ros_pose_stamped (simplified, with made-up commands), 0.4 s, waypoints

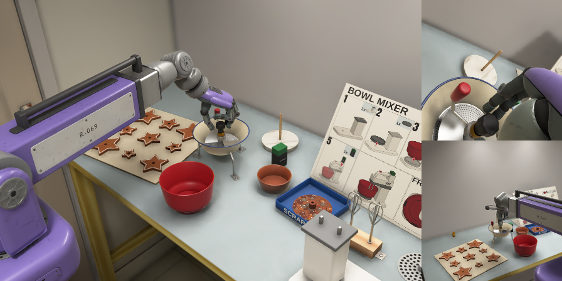R 675 41 988, -1 0 -100, 88 -48 -1, 32, tips 15 24 122, 23 71 123, 6 70 123, -8 31 77, -18 32 68. Base. Camera -107 -759 1683, 57 61 -56, 71 -71 -5
pose: {position: {x: 0.6750, y: 0.0411, z: 0.9880}, orientation: {x: -0.859, y: -0.512, z: 0.006, w: 0.002}}
gripper: {position: 0.0317}
thumb: {thumb_x: 0.0149, thumb_y: 0.0240, thumb_z: 0.1221}
index: {index_x: 0.0234, index_y: 0.0711, index_z: 0.1231}
middle: {middle_x: 0.0063, middle_y: 0.0704, middle_z: 0.1226}
ring: {ring_x: -0.0085, ring_y: 0.0309, ring_z: 0.0769}
little: {little_x: -0.0180, little_y: 0.0321, little_z: 0.0677}
base: {forward: 0.0000, left: 0.0000, turn_left: 0.000}

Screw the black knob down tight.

pose: {position: {x: 0.6750, y: 0.0411, z: 0.9880}, orientation: {x: -0.558, y: -0.830, z: 0.001, w: 0.003}}
gripper: {position: 0.0316}
thumb: {thumb_x: 0.0150, thumb_y: 0.0247, thumb_z: 0.1222}
index: {index_x: 0.0233, index_y: 0.0711, index_z: 0.1231}
middle: {middle_x: 0.0063, middle_y: 0.0703, middle_z: 0.1226}
ring: {ring_x: -0.0092, ring_y: 0.0316, ring_z: 0.0777}
little: {little_x: -0.0179, little_y: 0.0326, little_z: 0.0703}
base: {forward: 0.0002, left: 0.0000, turn_left: 0.000}
